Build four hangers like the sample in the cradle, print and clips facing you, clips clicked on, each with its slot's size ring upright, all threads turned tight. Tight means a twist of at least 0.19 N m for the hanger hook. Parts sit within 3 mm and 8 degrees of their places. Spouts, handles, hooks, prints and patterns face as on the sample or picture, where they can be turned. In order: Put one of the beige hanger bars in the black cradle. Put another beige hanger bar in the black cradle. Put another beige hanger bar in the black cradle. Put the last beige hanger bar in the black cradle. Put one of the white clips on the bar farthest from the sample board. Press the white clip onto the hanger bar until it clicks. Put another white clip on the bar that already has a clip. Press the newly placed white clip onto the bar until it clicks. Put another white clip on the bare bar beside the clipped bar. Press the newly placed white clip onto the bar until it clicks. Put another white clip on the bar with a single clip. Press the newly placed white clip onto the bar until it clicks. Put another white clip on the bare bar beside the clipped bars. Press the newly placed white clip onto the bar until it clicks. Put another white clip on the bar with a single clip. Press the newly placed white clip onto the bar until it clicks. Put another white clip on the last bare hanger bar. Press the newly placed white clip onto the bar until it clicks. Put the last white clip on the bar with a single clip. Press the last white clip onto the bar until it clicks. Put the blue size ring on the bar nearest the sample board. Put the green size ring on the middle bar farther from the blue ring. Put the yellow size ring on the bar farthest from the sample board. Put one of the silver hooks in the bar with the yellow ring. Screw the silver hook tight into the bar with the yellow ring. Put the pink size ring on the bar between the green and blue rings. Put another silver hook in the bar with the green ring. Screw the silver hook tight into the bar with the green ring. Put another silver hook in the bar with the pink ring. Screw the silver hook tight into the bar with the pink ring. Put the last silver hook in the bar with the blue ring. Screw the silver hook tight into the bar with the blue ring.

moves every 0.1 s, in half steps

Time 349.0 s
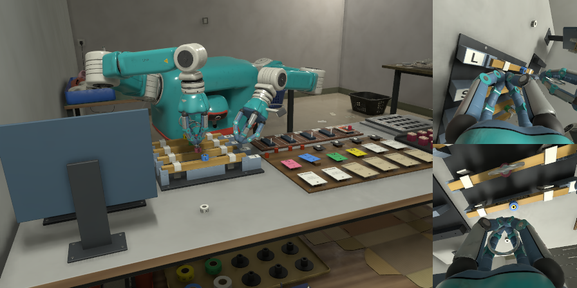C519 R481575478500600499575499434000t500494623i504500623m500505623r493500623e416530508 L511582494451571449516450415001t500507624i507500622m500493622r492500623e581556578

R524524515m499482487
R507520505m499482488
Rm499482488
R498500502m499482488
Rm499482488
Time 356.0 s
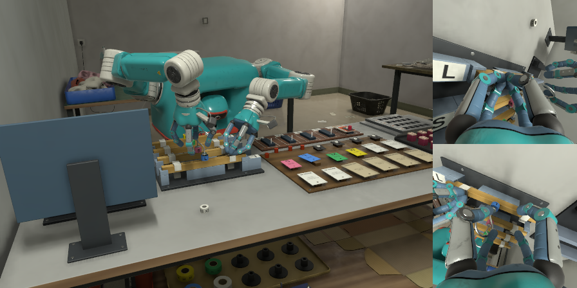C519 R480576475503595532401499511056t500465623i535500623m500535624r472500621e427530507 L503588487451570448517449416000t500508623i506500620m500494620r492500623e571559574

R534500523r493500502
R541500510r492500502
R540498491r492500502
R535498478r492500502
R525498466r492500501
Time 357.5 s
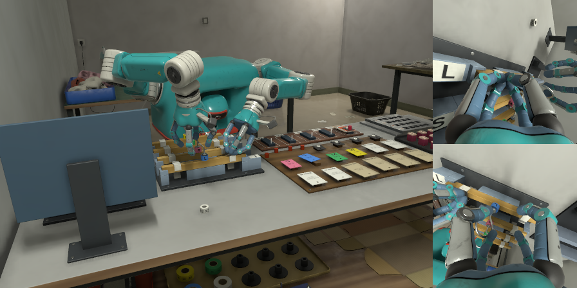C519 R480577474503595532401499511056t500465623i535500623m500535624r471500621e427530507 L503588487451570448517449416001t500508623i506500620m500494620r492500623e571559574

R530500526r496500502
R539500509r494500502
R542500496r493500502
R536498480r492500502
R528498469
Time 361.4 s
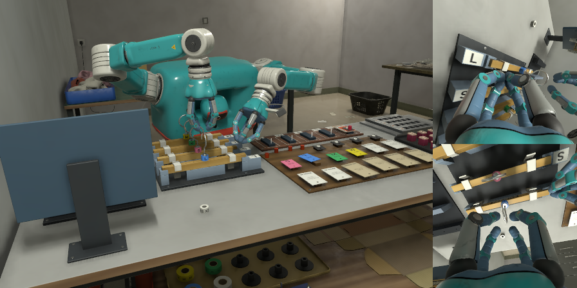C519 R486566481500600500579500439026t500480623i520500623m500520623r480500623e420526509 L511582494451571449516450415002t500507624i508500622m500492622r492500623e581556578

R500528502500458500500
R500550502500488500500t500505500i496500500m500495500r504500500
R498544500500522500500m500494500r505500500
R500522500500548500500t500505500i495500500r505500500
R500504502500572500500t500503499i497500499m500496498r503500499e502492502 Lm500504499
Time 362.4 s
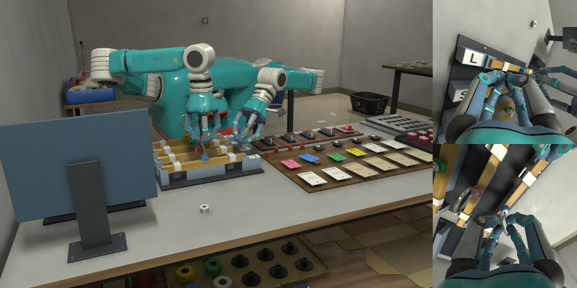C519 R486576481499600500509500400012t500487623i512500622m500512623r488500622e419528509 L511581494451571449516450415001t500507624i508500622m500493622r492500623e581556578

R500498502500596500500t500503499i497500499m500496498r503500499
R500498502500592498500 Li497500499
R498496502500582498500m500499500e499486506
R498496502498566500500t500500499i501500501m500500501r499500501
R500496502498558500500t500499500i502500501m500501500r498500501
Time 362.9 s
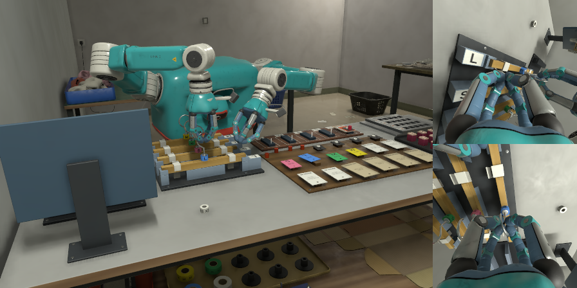C519 R486576481499600500437499422009t500489623i509500621m500511622r491500621e419525510 L511582494451571449516450415001t500507624i508500622m500493622r492500623e581556578

R500496502500552500500r498500501
R500496502500534500500i502500501r498500501
Rm500501501
hold
Rt500499500r499500500 Lm500504498
Ri501500500
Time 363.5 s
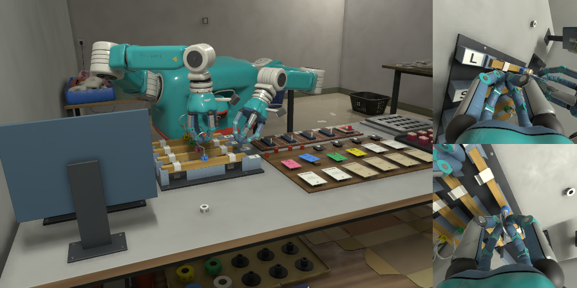C519 R486576481499600500420499440011t500488622i512500622m500512623r488500622e419524510 L511582494451571449516450415001t500507624i508500622m500493622r492500623e581556578

Rr499500500
R498496502
R498494502
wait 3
R500496502500508500500
R500496502500512500500
R500496502500510500500
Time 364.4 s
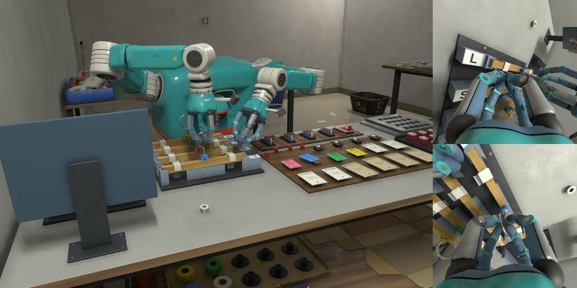C519 R486576481499600500418499442011t500487623i512500622m500512623r488500622e419524510 L511582494451571449516450415001t500507624i508500622m500493622r492500623e581556578

hold
hold
R500496502500464500500 L506484509t500497498
R500496502500428500500t500498501i502500501m500502500r498500501 L515468519t500506500i507500501m500494501r495500500
R500492502500432500500t500495501i505500501m500506500r495500501 L527446529t500521501i525500503m500476502r477500502
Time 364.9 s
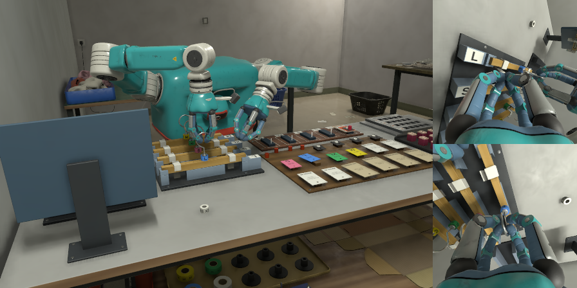C519 R486575481499600500435499424012t500487623i512500622m500512623r488500623e419525509 L512579495451571449516450415004t500509624i509500622m500492622r491500623e583555579

R498490502500454500500t500494500i507500500m500507500r493500500 L534434537t500528501i535500502m500466501r467500501
R498476502500478500500t500495500i506500500r494500500 L535428539t500527499i530500500m500470500r471500500
R500460502500494500500e505482507 L531434538i517500499m500482499
R499444504t500490500i510500500m500510500r490500500e506474511 L527442531i507500499m500493499
R496436511500504500500t500483500i518500500m500518500r482500500 L522458524i502500499
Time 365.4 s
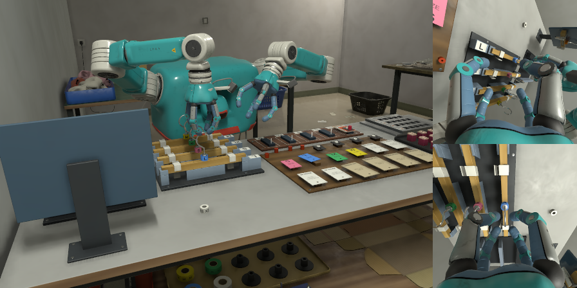C519 R486569481499600500453500412026t500480623i520500623m500519623r480500623e420523511 L520564504451571449516450415069t500541623i542500624m500458623r459500624e592547585

R482438529500514500500t500477500i524500500m500525500r476500500 L512474514i500500499r499500500
R470442549500526500500t500481500i520500500m500521500r480500500 L505486507
R462452564500540500500i513500500m500513500r487500500 L499492504
R460462570500550500500
R467472559500548500500 Li499500500r501500500
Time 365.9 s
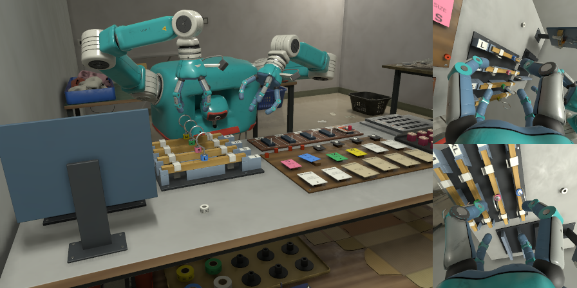C519 R478555494499600500431499428079t500454623i546500623m500546623r454500623e411516515 L523559507451571449516450415071t500542623i543500623m500458623r458500624e593545586

R473478544500538500500 Lm500501500
R485486528500524500500e483486513
R491492515500512500500
R497496507
hold
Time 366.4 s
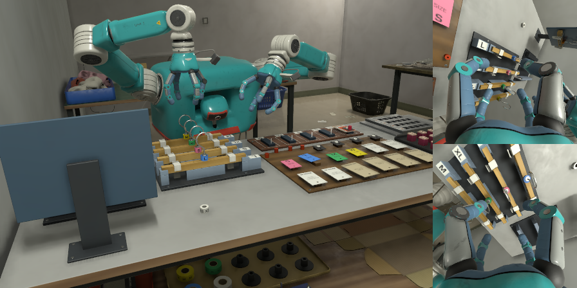C519 R474552500499600499418499443080t500453623i547500623m500546623r454500623e406513518 L523559506451571449516450415070t500542623i542500623m500458623r458500624e593545586

hold
hold
hold
hold
hold
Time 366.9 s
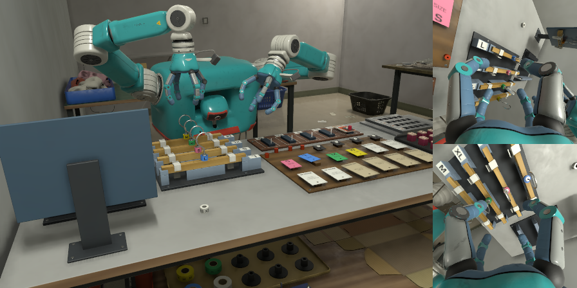C519 R474552500499600499418499443080t500453623i547500623m500546623r454500623e406514518 L523559506451571449516450415070t500542623i542500623m500458623r458500624e593545586

hold
hold
hold
hold
hold
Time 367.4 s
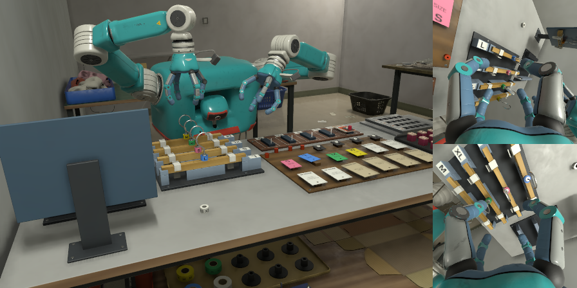C519 R474552500499600499418499443080t500453623i547500623m500546623r454500623e406514518 L523559506451571449516450415070t500542623i542500623m500458623r458500624e593545586

done
